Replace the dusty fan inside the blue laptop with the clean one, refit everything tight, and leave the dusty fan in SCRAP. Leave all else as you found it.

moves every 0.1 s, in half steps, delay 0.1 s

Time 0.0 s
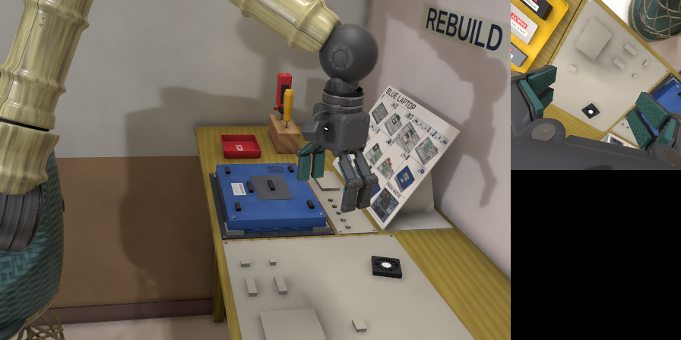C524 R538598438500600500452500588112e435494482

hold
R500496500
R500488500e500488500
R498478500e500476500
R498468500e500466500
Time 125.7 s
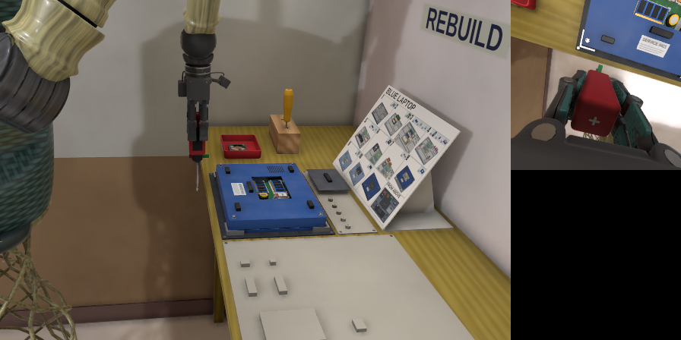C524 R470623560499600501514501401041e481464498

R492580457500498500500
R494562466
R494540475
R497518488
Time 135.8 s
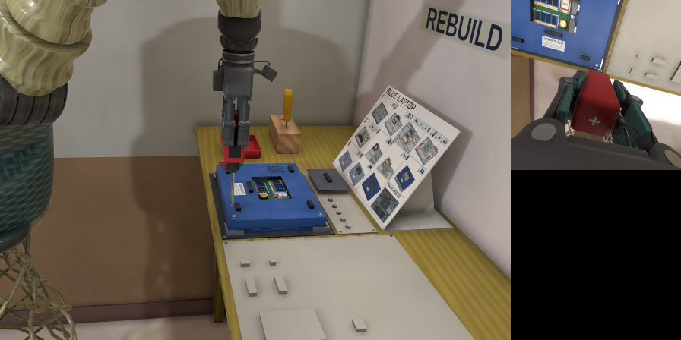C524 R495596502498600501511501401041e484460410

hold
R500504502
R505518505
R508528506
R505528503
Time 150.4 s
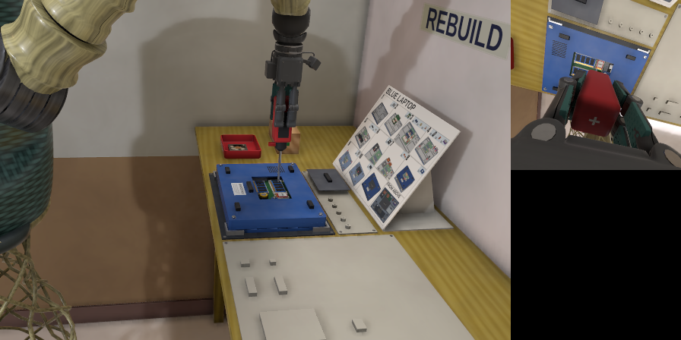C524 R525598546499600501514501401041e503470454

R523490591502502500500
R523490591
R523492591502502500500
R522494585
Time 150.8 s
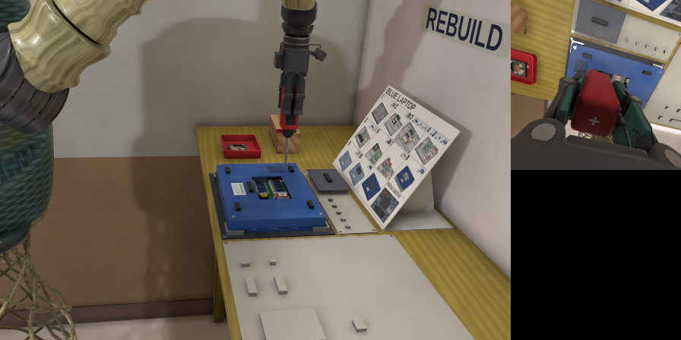C524 R530597566498600501512501401041e505474470

R520494576
R515494554
R509494537502502500500
R504496518
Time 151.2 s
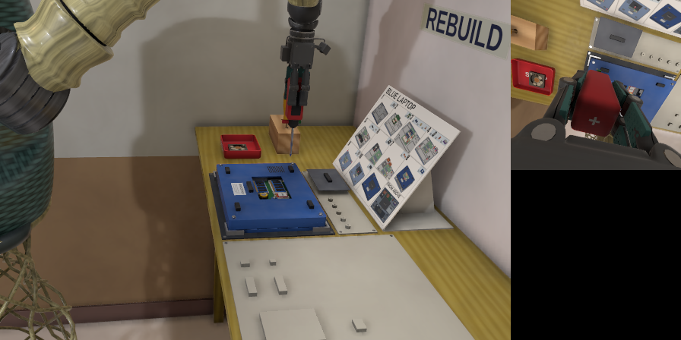C524 R535596581498600501511502401041e505479481

hold
hold
hold
R500498500
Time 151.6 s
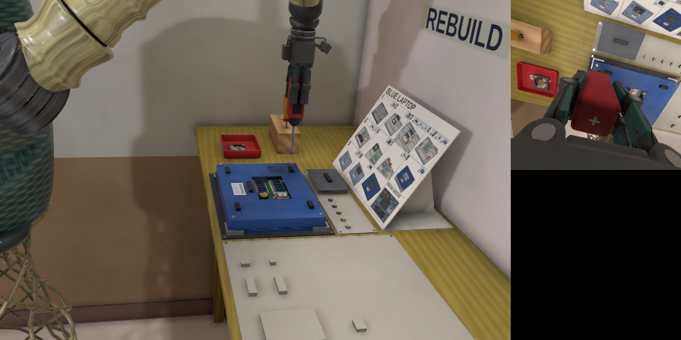C524 R535596583498600502511502401041e505479481

R504510501
R507524503
R507532503
R503530503
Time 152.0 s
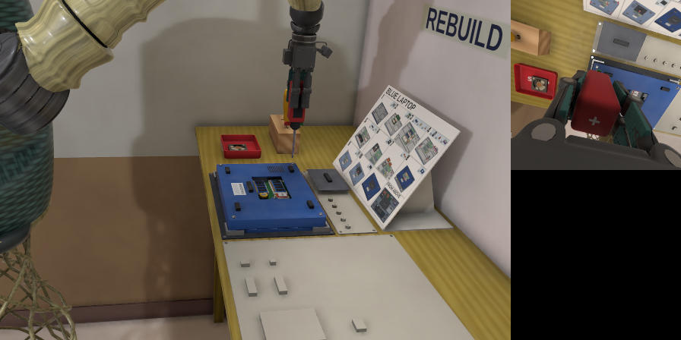C524 R536601583498600502511502401041e507481483

R498520500
R498512499
R500514500
R500514500
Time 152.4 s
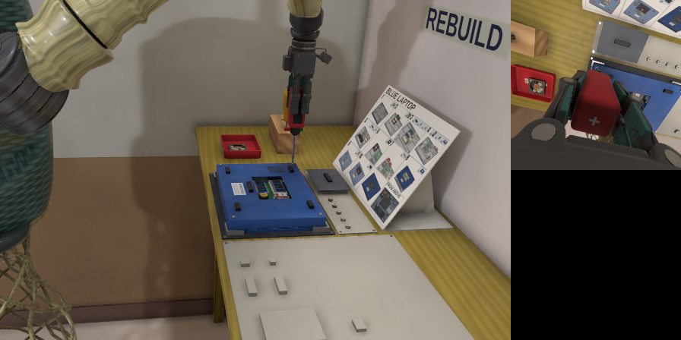C524 R536603583498600501511502401041e507482485

hold
hold
hold
R500514500
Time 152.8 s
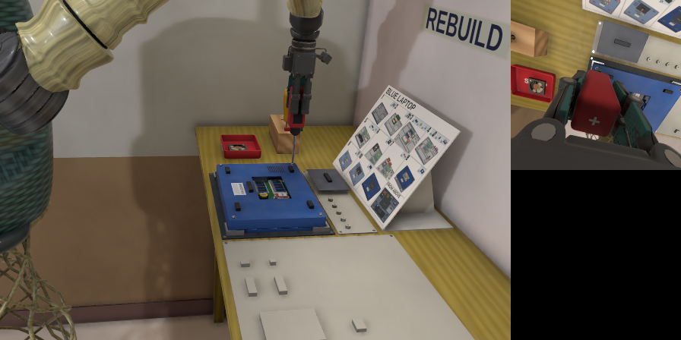C524 R536603583498600501511502401041e507482485

hold
R500516500
R500518500
hold
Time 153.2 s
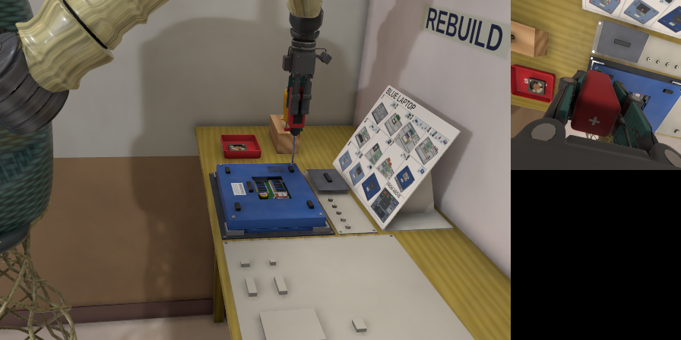C524 R536603583499600501511501401041e507482485

hold
R502520500
hold
hold
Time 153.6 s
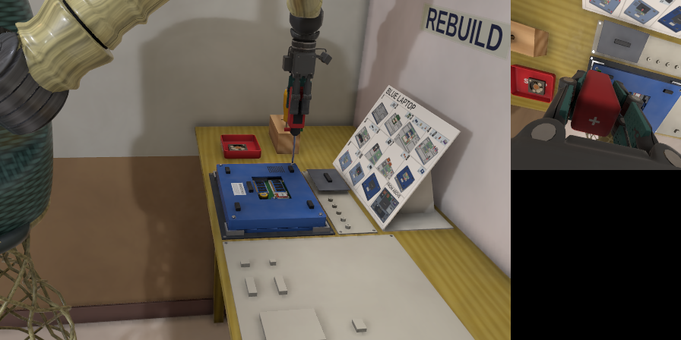C524 R536603583498600501511501401041e507483485

R500518500
hold
R500520500
hold
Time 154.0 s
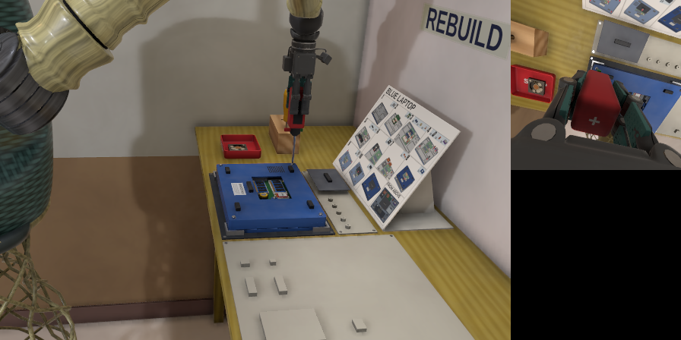C524 R536604583498600501511501401041e507483485

hold
hold
hold
hold
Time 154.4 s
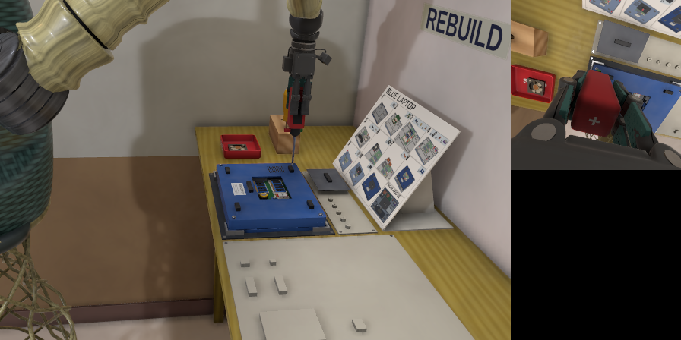C524 R536604583498600501512501401041e507483485

hold
hold
hold
hold
R500514500502500500500
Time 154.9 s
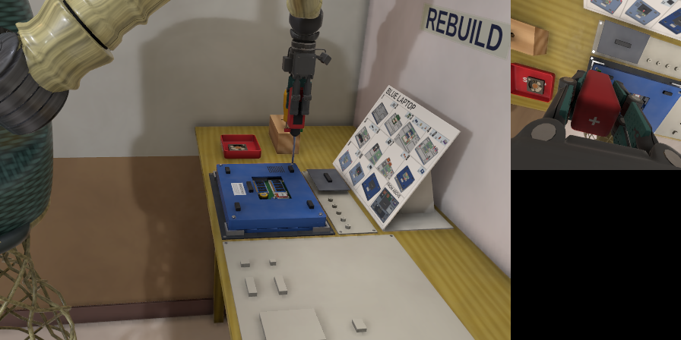C524 R536604583499600501513501401041e507483485

R500506500502498500500
R500490500
R497472505
R486456530
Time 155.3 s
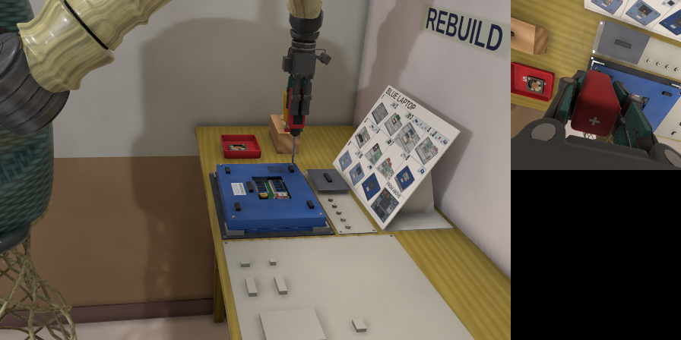C524 R536603584498600501514502401041e507482484

R472456558
R468470581
R466480590
R464482591
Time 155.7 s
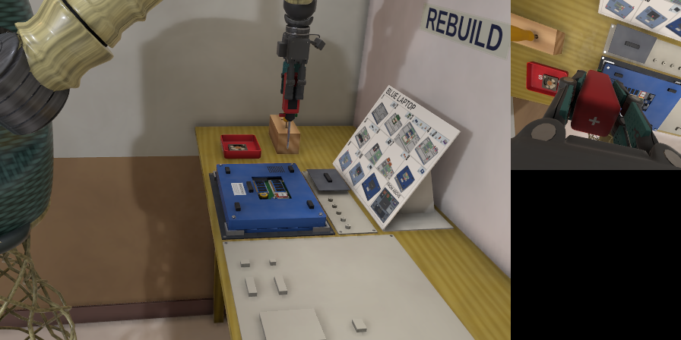C524 R531595597499600502514502401041e501482496

R463478589500502500500
R464478591
R462480593
R464482591
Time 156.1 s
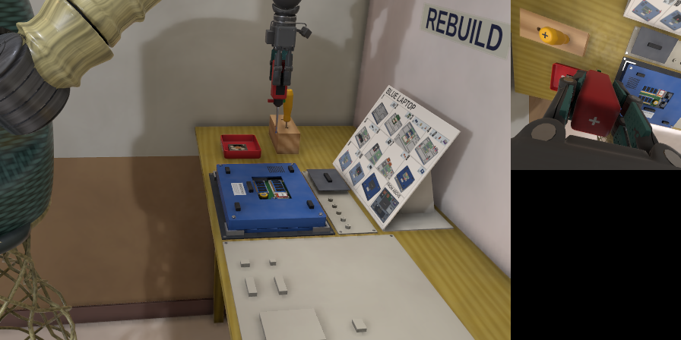C524 R523591617498600501513501401041e495486512

R466480590501502498500
R474484592
R489488593
R515498591
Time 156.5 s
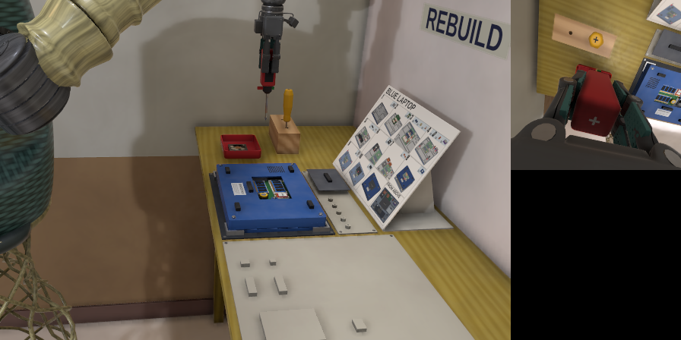C524 R516587638499600501512501401041e487495529

R540506583502502500500
R553512570
R558514556
R548512540
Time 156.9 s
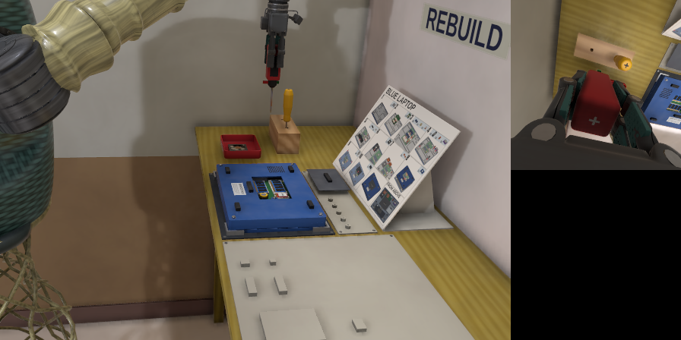C524 R525589656499600501512501401041e484516545

R535508525
R517502512500500498500
R507498503
hold
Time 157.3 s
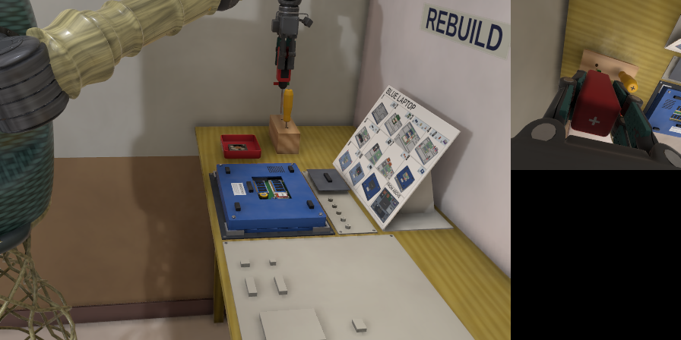C524 R531591661499600501512501401041e481527551

hold
hold
hold
R504510501
R507522504
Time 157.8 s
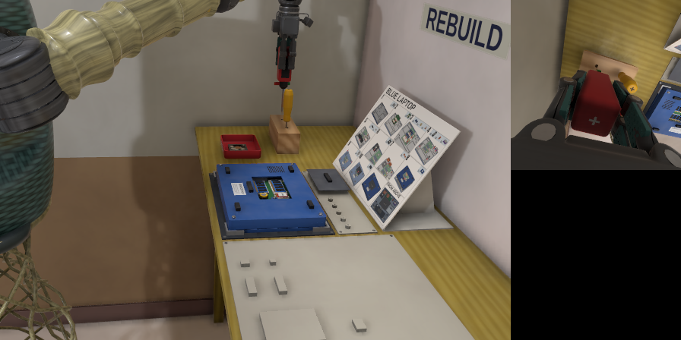C524 R532591661499600501512501401041e481528551

R507530504
R502530501
R500536500
R500546498
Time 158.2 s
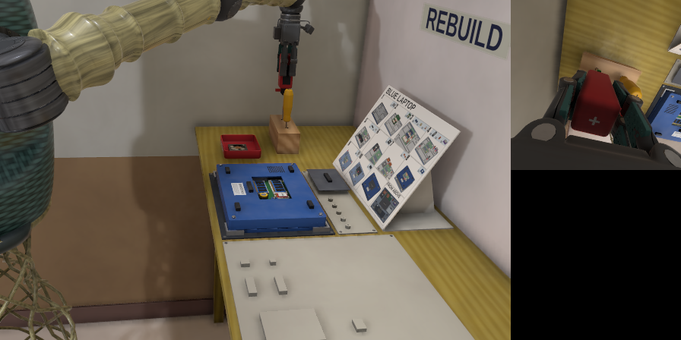C524 R533598662499600501512501401041e482533552

R500554500
R500554500
R500540500
R500522500
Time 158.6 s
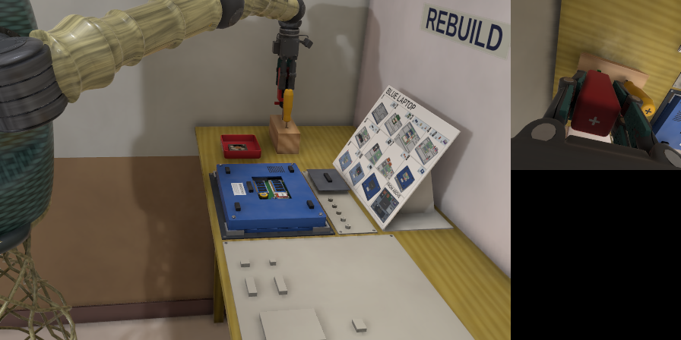C524 R533611661499600501511501401041e483537553

R500506498
hold
R500500500
hold
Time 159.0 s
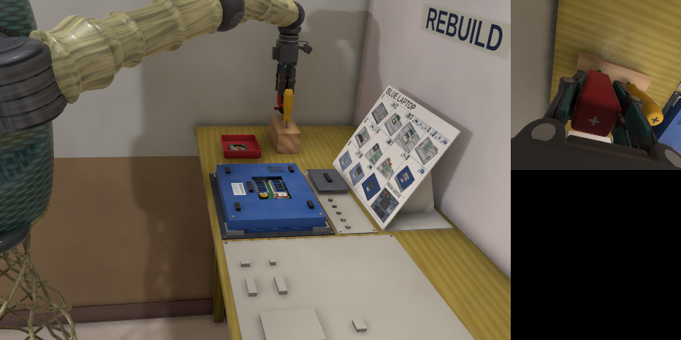C524 R533612661499600501511502401041e483538552

hold
R500498500
hold
hold
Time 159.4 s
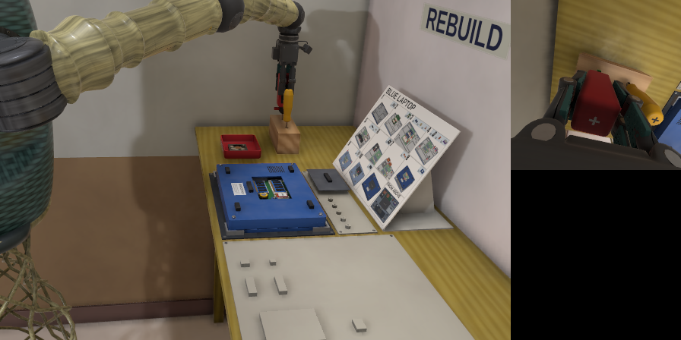C524 R533612661499600501512501401041e483538553

hold
hold
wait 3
R500498500500500500522
hold
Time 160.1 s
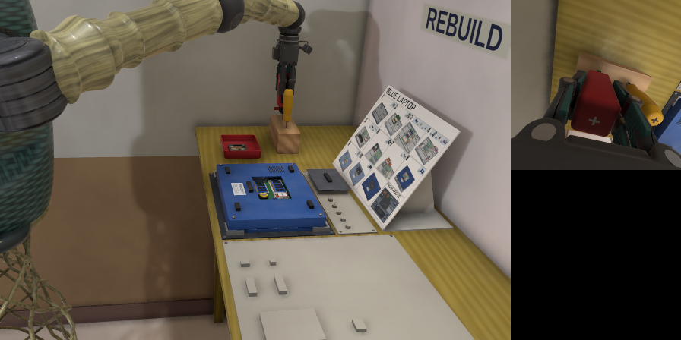C524 R533612661499600501512501401042e483538553

R498500500
hold
hold
R500488500
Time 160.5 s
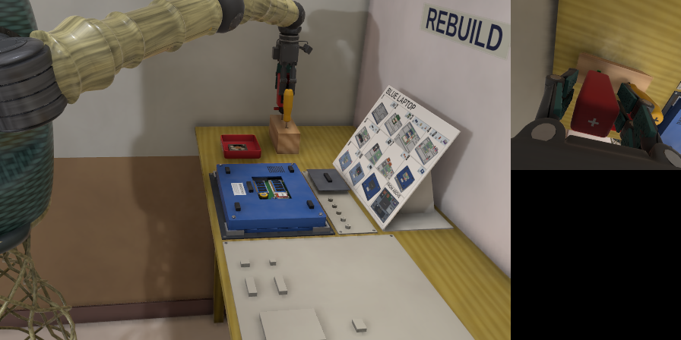C524 R533612661499600501512501401064e483538553

R500468498
R498440499
R498414500500500498492
R501412487500506500500
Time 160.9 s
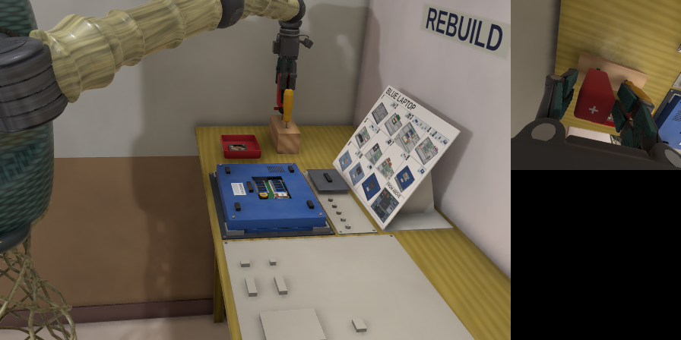C524 R533603661499600501512501401064e481533552

R508432465500514500500
R519460440500524500500
R523484421500532500500
R525496412500534502500
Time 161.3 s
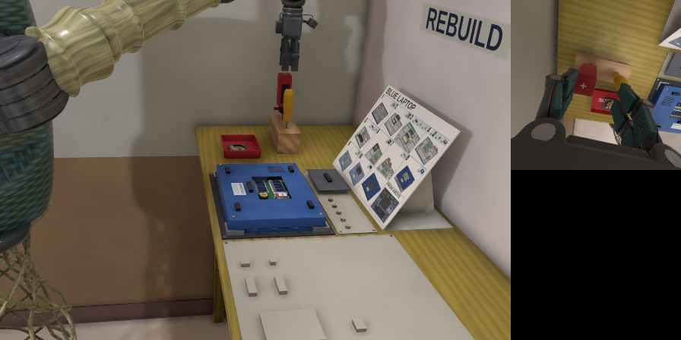C524 R536590652500600501497501400062e488513540

R524498410500536502500
R526498410498536500500
R526498410498536500500
R527506412498536500500e523452433
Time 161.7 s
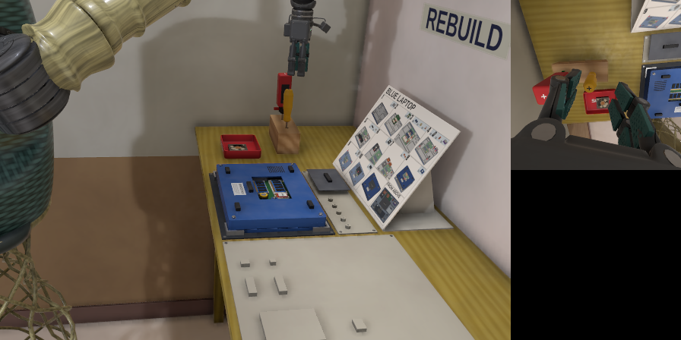C524 R541590632500600501470501405056e494497524

R527516412498536500500e522460437
R523528421500536502500e515470451
R521540430500536502500e510480465
R518550436498536500500e511490475
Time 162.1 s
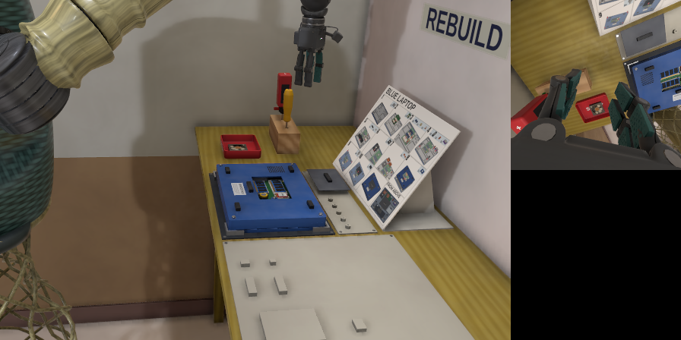C524 R547595613500600502444501417056e498490512

R517560441498536500500
R518566438498536500500
R520566436498536500500
R518566438500536500500
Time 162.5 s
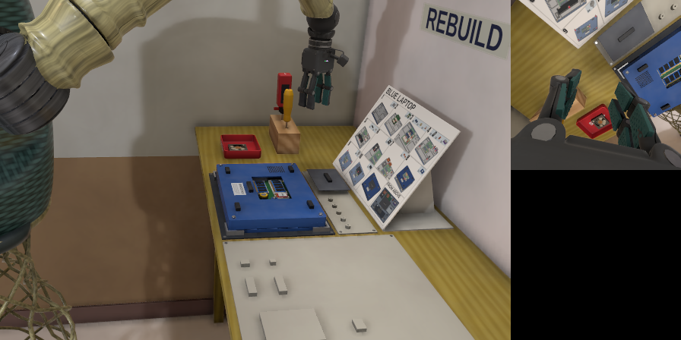C524 R551609599500600501423500436056e500490508

R517566439500536500500
R517566439500536500500
R518566438500536500500
R518564438498536499500
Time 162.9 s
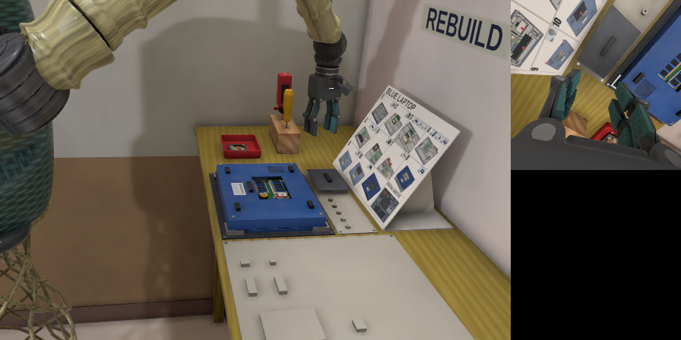C524 R555624585500600501408500460056e503491506

R517562441498534499500
R512550454500528500500
R509534467500520500500
R506518480500512500500
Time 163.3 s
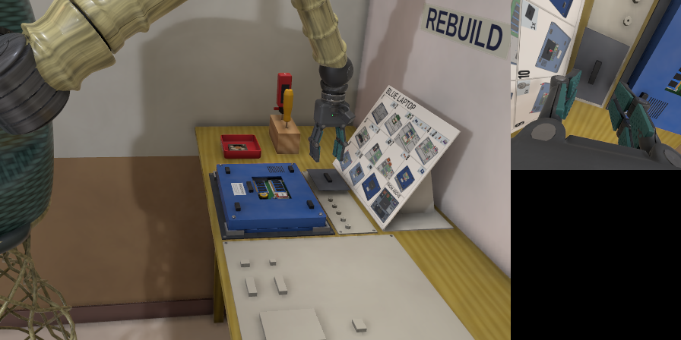C524 R559636574500600500402500483056e505494506

R501506494
hold
hold
hold
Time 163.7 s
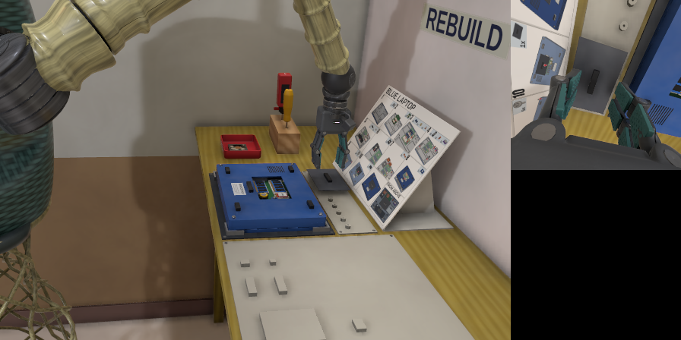C524 R559638572500600501401500486056e506495505

hold
R502514501498500500472
R505530503
R505538505
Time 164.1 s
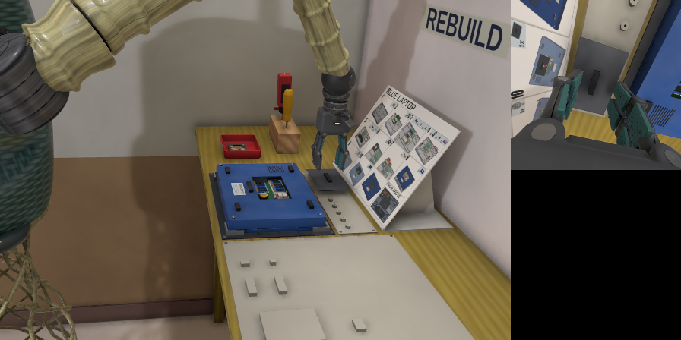C524 R560641572500600500401499486030e507497507

R505532503
R502526500
R500522500
R498512500
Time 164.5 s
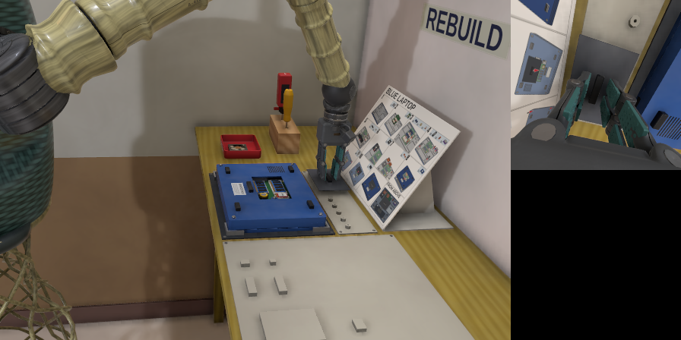C524 R561648573500600500401499486028e508502509

R498504500
hold
R498500500500500498472
hold
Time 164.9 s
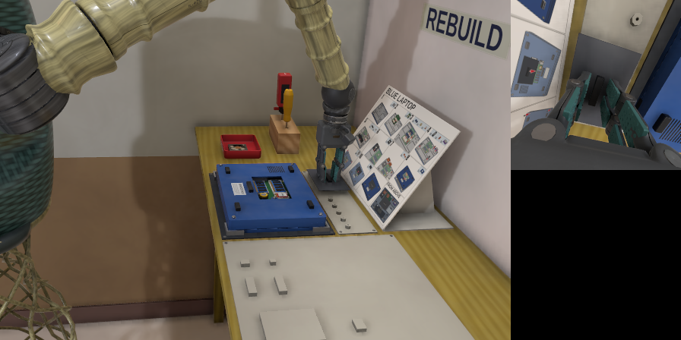C524 R561648573500600500401500486026e508502509

hold
hold
hold
hold
R500488500
